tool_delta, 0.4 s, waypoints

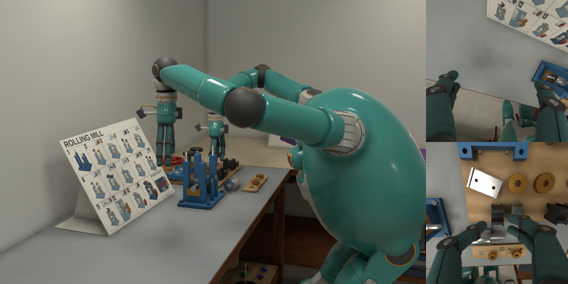R 12 477 1857, 1 100 3, 29 -4 96, 35, tips 0 -26 146, 12 25 146, -12 26 147. L -127 340 1375, 0 100 0, 7 0 100, 126, tips 0 75 145, 12 -74 147, -12 -74 147. Base. Camera 1369, 0 22 98, 100 1 0

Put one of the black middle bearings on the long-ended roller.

R500500549500500506501t500500500i500500500m500500500 L500500500 B500500500
